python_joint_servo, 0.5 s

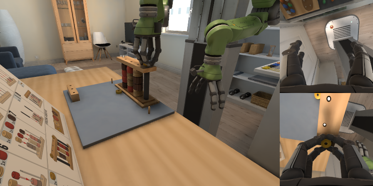R joints -45 -17 62 69 118 151 -30, 356 76 963, 0 0 -100, -98 -21 0, 0, tips 19 -8 145, 18 7 145, -18 6 145, -18 -8 145. L joints -2 -47 -7 136 30 -99 108, 142 197 808, 0 0 -100, -26 -97 0, 126, tips 18 74 147, 18 -74 147, -18 -74 147, -18 74 147. Torso joints 792. Base. Camera 665 528 1095, -47 -77 -43, -85 52 0
right.servo_j([-0.778, -0.304, 1.087, 1.207, 2.052, 2.634, -0.528])
right.gripper.move(0.000)
right.move_thumb(0.019, -0.008, 0.145)
right.move_index(0.018, 0.007, 0.145)
right.move_middle(-0.018, 0.006, 0.145)
right.move_ring(-0.018, -0.008, 0.145)
left.servo_j([-0.041, -0.821, -0.116, 2.379, 0.527, -1.732, 1.884])
left.gripper.move(0.126)
left.move_thumb(0.018, 0.074, 0.147)
left.move_index(0.018, -0.074, 0.147)
left.move_middle(-0.018, -0.074, 0.147)
left.move_ring(-0.018, 0.074, 0.147)
torso.move(0.792)
base.move(0.000, 0.000, 0.000)

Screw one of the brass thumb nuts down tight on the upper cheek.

right.servo_j([-0.778, -0.300, 1.076, 1.216, 2.045, 2.640, 0.497])
right.move_thumb(0.018, -0.005, 0.144)
right.move_index(0.018, 0.004, 0.144)
right.move_middle(-0.018, 0.001, 0.143)
right.move_ring(-0.018, -0.003, 0.143)
left.servo_j([-0.044, -0.818, -0.121, 2.376, 0.524, -1.726, 1.885])
torso.move(0.793)
